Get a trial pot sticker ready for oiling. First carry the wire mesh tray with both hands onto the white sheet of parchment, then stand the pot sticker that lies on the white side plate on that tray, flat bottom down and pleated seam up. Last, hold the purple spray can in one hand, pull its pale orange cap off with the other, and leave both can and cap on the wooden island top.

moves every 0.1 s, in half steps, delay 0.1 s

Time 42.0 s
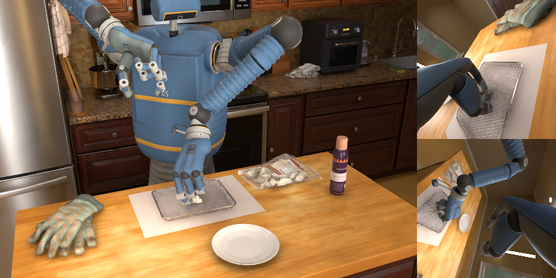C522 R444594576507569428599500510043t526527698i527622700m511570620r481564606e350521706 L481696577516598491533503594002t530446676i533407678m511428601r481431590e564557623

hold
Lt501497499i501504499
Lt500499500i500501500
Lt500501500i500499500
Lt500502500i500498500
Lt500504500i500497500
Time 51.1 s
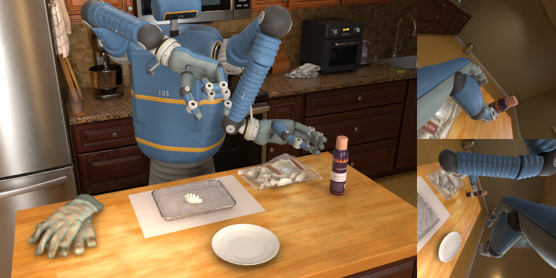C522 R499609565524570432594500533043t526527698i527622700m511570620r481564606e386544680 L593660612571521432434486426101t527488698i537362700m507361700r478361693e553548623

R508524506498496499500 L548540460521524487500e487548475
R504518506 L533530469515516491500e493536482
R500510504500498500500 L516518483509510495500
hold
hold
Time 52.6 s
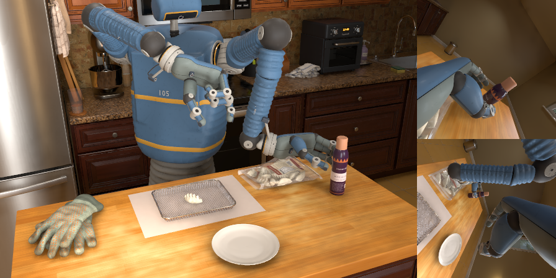C522 R502614565525569432594500535043t526527698i527622700m511570620r481564606e387547678 L607670597562524425423500436077t526476698i537374700m507373700r478374694e553557618

L526496470t500495500i500502500m500502500e515496505
L513494484t500505500i500495500m500498500e514498504
Le510502502
Li500497500
Lt500502500
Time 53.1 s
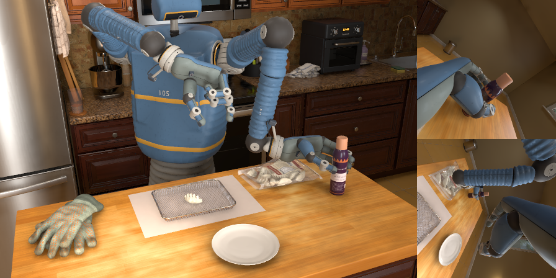C522 R501614565525569432594500535043t526527698i527622700m511570620r481564606e387547678 L612670591562524425423500436074t527474698i537375700m507375700r478374694e555556619

L498496504500500500500
hold
Lt500495500i500505500m500505500r500505500
hold
Lt500495500i500505500m500505500r500505500
Lt500496500i500505500m500505500r500505500
Li500505500m500505500r500505500
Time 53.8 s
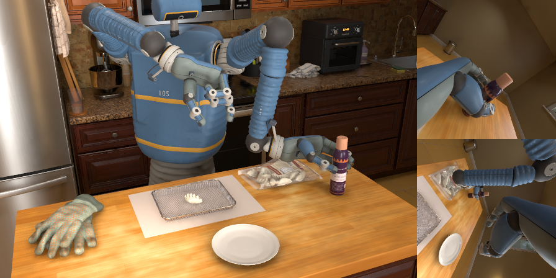C522 R501614565525569433594500535043t526527698i527622700m511570620r481564606e387547678 L612670591562524425423500436065t527471698i537380700m507380699r478379694e555556619

Lt500497500i500505500m500505500r500505500
Lt500496500i500505500m500505500r500505500
Li500505500m500505500r500505500
Lt500496500i500505500m500505500r500505500
Lt499496500i500505500m500505500r500505500
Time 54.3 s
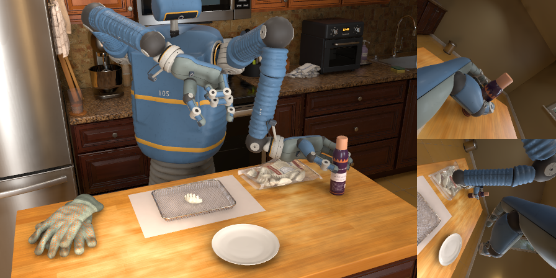C522 R501614565525569433594500535043t526527698i527622700m511570620r481564606e387547678 L612670591562524425423500436052t527465698i537388700m507388699r478387694e555556619

Lt499500500i500505500m499500500r500505500
Lt500499500i501500500m500501500r500505500
Lt501485497i500506498m500504498r500502500
Lt502469492i499514496m501509497r500503499
Lt503460488i499521494m501512496r500506498
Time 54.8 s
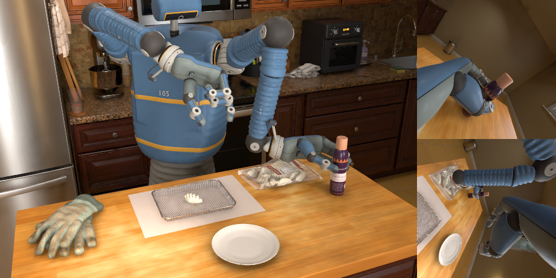C522 R501614565525569432594500535043t526527698i527622700m511570620r481564606e387547678 L612670592562524425423500436047t527464698i537393699m507391699r478393694e555556619

Lt502462489
Lt502462489i500522494m500512496
hold
hold
hold
L499496502
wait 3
L498496504
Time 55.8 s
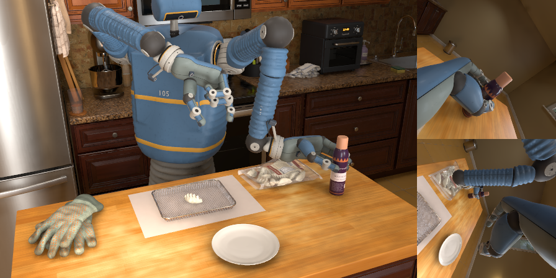C522 R501614565525569433594500535043t526527698i527622700m511570620r481564606e387547678 L612670591562524425423500436044t528462698i537393699m507392699r478394693e555556619

hold
Lt500462489
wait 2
L495486502
L489472500
L476454496500502500500e486462511
L458440492500504500500e482454516
L433434488500508500500e468452514
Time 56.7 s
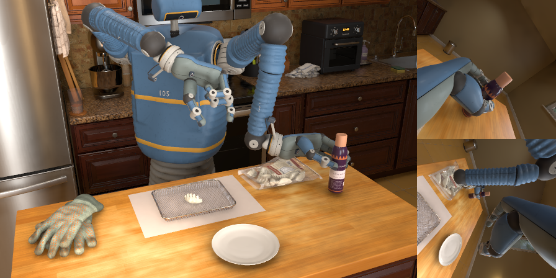C522 R502614565525569433594500535043t526527698i527622700m511570620r481564606e387547678 L609665591561525425422500437044t527462698i537393699m507392699r478393693e553551621

L411436483498512499500e457456509
L393446475499518497500e442470499
L381460472499522497500e436484492
L376472470499526497500e426496485
L374482469499530497500e425504482
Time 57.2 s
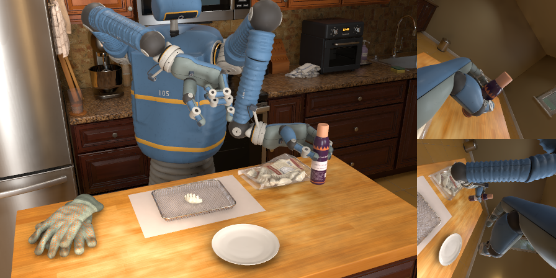C522 R501614565525570433594500535043t526527698i527622700m511570620r481564606e387547678 L587656586552525418416501446044t528462698i537393699m507392699r478393693e542542623

L374486469499532497500e423508482
L373490471499532497500e425510482
L373492471498532499500e426510485
L371492470498534499500e426510490
L372494468498534499500e427510492
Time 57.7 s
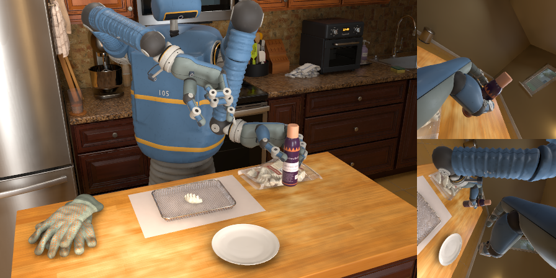C522 R501614565525569433594500535043t526527698i527622700m511570620r481564606e387547678 L564654579536524410407502463044t527462698i537393699m507392699r478393693e529543621

L372494468501536498500e428508495
L374494469500534500500e428506499
L374494469501534498500t499462489e430506500
L371496470500532500500e431506503
L372496468500532500500e435508504
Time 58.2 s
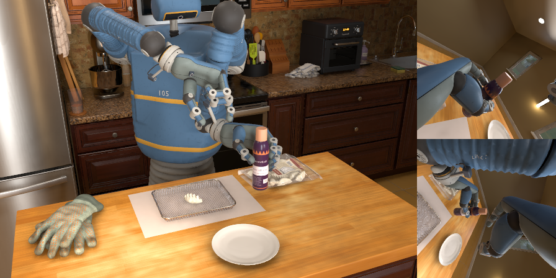C522 R501614565525570433594500535043t526527698i527622700m511570620r481564606e387547678 L537653572516524404401503485044t527462698i537394699m507392699r478393693e514543621

L374496469500528500500e441506505
L378496471500526500500e443506506
L389496474500522500500e449506506
L405494478500518500500e458506506
L428496484500514500500e470506504
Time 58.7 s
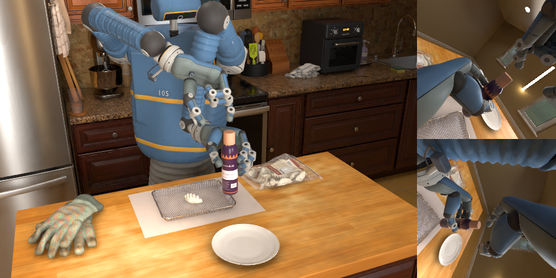C522 R501614565525569433594500535043t526527698i527622700m511570620r481564606e388547678 L509653565498524403400504503044t527462698i537394699m507392699r478393693e499543623

L448496488500510500500e480506502
L471496496
hold
hold
hold
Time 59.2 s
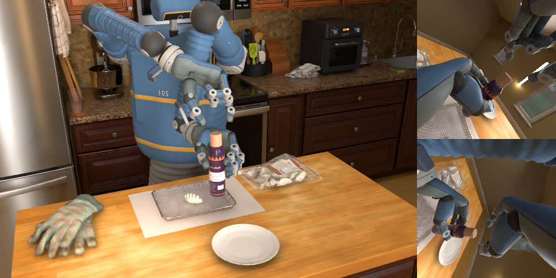C522 R501614565525569433594500535043t526527698i527622700m511570620r481564606e388547678 L503653563494524403400504507044t527462698i537394699m507392699r478393693e496543623

L498496504500502500500
hold
hold
hold
R498506504t501507500i500495500
R498518505
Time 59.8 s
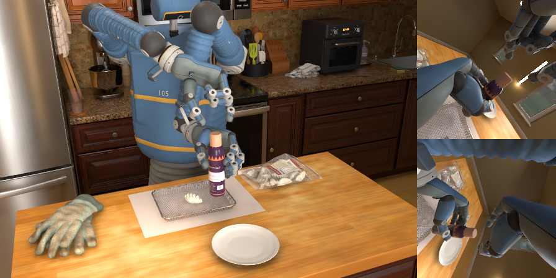C522 R501614565525569433594500535043t526527698i527622700m511570620r481564606e387547678 L502653563493525403400504508044t527462698i537394699m507392699r478393693e496543623

R496536505t500507500i500495500
R495552507t500506500i500495500 L499496502
R494560504t500505500i500494500
R496562505t500505500i500494500
R496552505t500504500i500494500
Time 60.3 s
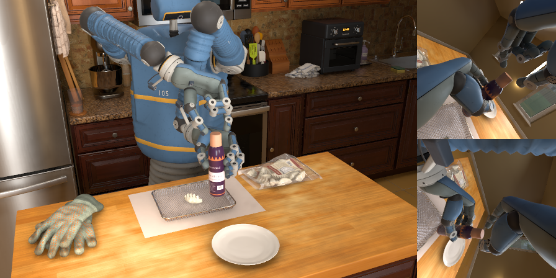C522 R501625565525569432594500535027t526539698i527613700m511570620r481564606e386552675 L502653563493525403400504508044t527462698i537394699m507392699r478393693e496543623

R498538505t500504500i501494500
R498520505t500503500i501494500
Rt500503500i500494500
Rt500503500i500494500
Rt500504500i500499500
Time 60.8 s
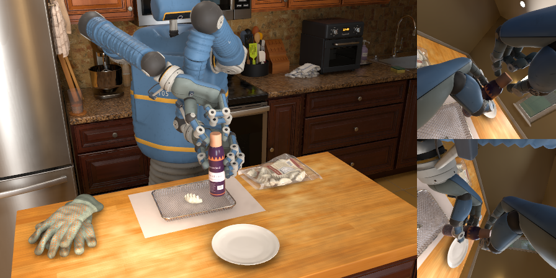C522 R501630565525569432594500535019t526543698i528606700m511570620r481564606e385555674 L503653563493525403400504508044t527462698i537394699m507392699r478393693e496543623

Rt500506499i501492498m500500499r500500499
Rt502520495i504478494m500500495r500501496
Rt503533489i506465487m500499495r500500495
Rt503537487i506462485m500499495r500500495
Rt504538487i506461485m500500495r500500495
R498496504i507462486m500500495r500501495
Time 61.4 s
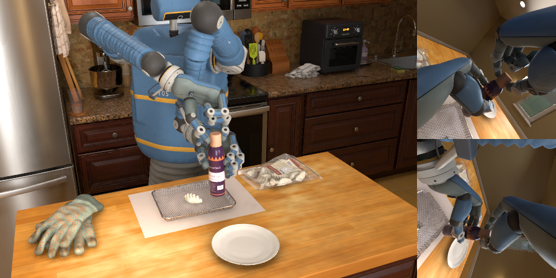C522 R501630565525569433594500535014t526546697i528603700m511570614r481565600e385555674 L502653563493524403400504508044t527462698i537394699m507392699r478393693e496543623

Rm500500495r500501496
Rm500500495r500501496
Rm500500495r500501496
Ri504461485m500500495r500501496
hold
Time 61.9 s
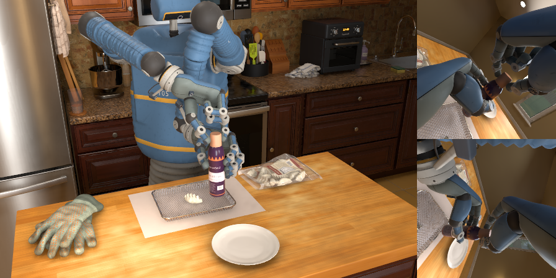C522 R501630565525569433594500535014t527546698i531603700m511570605r481567593e385555674 L502653563494524403400503508044t527462698i537394699m507392699r478393693e496543623

Rm500502497r500502498
R498496504
R498494504
R498490504
R498486504
R498480504
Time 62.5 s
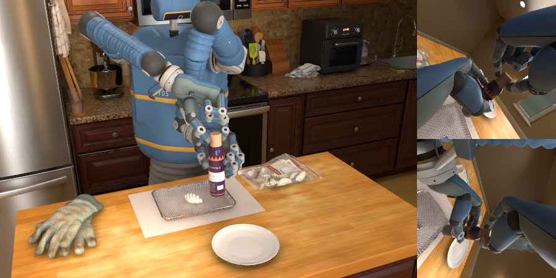C522 R501630565525569433594500535015t527546698i530603700m511572602r481569591e385555674 L502653563493524403400504508044t527462698i537394699m507392699r478393693e496543623

R498476504
R498470504
R498466505 Lt498462489r501506498
R497464507
R499468508
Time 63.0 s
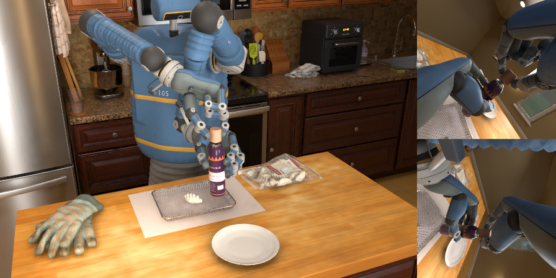C522 R501625565525569432594500535015t526546698i530603700m511572602r481569591e385552675 L503653563493524403400504508044t526462698i537394699m507392699r478393693e496543623

R498466504
R498462504
R498466504
R500470504t507537487i505462486r500500499
R498478504
